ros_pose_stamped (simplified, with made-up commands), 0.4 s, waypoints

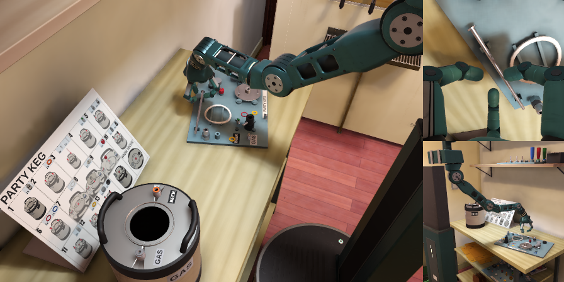R 563 -298 863, 0 0 -100, -59 81 0, 32, tips 0 -25 137, 21 12 137, -21 12 137. Base. Camera 321 665 1705, 14 -67 -73, -98 -20 0
pose: {position: {x: 0.5628, y: -0.2982, z: 0.8630}, orientation: {x: -0.310, y: 0.951, z: 0.001, w: 0.001}}
gripper: {position: 0.0325}
thumb: {thumb_x: 0.0000, thumb_y: -0.0247, thumb_z: 0.1367}
index: {index_x: 0.0213, index_y: 0.0123, index_z: 0.1367}
middle: {middle_x: -0.0211, middle_y: 0.0122, middle_z: 0.1369}
base: {forward: 0.0000, left: 0.0000, turn_left: 0.000}

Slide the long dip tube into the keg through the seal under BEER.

pose: {position: {x: 0.5630, y: -0.2991, z: 0.8214}, orientation: {x: -0.310, y: 0.951, z: -0.003, w: -0.004}}
gripper: {position: 0.0323}
index: {index_x: 0.0212, index_y: 0.0126, index_z: 0.1366}
middle: {middle_x: -0.0210, middle_y: 0.0125, middle_z: 0.1368}
